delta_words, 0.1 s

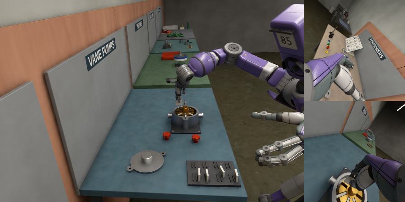R 120 543 1187, -3 100 5, 2 -5 100, 4, tips 15 35 124, 24 54 126, 6 55 125, -10 42 57. L 226 300 443, -92 22 31, 25 -29 92, 96, tips 15 12 123, 21 -106 124, 4 -106 125, -13 -107 122. Base. Camera 698, -3 42 91, 100 6 0

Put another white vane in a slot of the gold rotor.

R left 5 down 18 away 12 cw 3 tipleft 1 close 4t501507498i499496499m500498499r500500500 B500500500
